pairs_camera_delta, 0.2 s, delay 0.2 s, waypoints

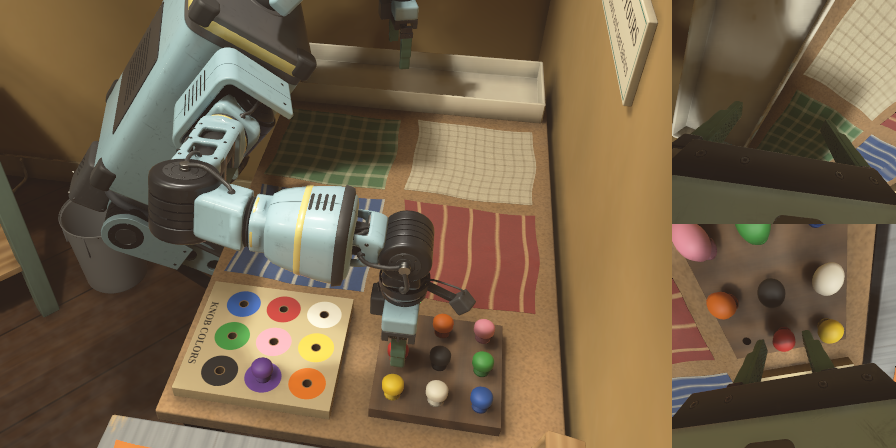R 96 179 1088, 2 73 69, -18 68 -71, 50. L 135 -374 1545, 1 74 67, 13 67 -73, 110. Base. Camera 1730, -1 -74 -67

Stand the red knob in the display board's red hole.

R: position x=+0 y=+15 z=+13 rotation rx=-0.4 ry=-0.1 rz=+0.1 | L: position x=+0 y=+0 z=+0 | base forward=-1 left=+0 turn_left=+0.0
